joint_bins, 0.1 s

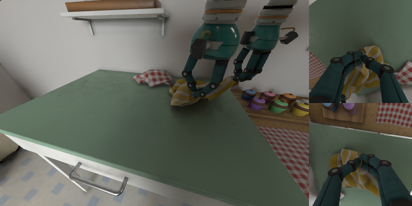R joints 76 61 -66 82 84 -84 -139, 544 -297 926, 8 -2 -100, -99 6 -8, 0, tips 0 -7 145, 12 6 147, -12 6 146. L joints 86 8 -63 73 69 -95 -56, 445 -117 925, 9 -1 -100, 68 73 6, 0, tips 0 9 145, 12 -3 146, -12 -3 146. Torso joints 487. Base. Head 0 36. Camera 196 0 1061, 81 0 -58, 0 -100 0

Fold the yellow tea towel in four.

130 130 129 135 128 125 133 0 128 128 128 128 128 128 128 128 128 130 134 129 135 130 127 117 0 128 128 128 128 128 128 128 128 128 128 128 128 128 128 128
